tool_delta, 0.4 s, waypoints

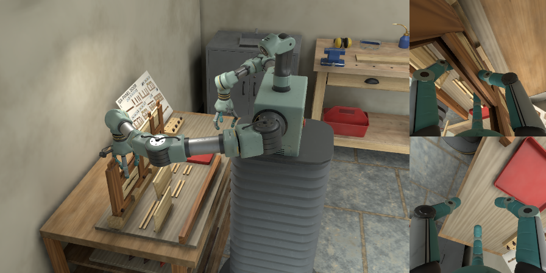R 72 1036 1757, 0 100 0, -97 0 26, 72, tips 0 -44 147, 38 22 146, -38 22 147. L -358 992 1335, 0 100 0, -96 0 27, 58, tips 0 9 144, 44 -27 147, -43 -27 147. Base. Camera 2012, -1 53 85, 100 3 0

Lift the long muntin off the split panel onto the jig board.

R500500500500500500499t500500501i500500500m500499500 L500500500500500500485t500488497i500502500m501502500 B500500500
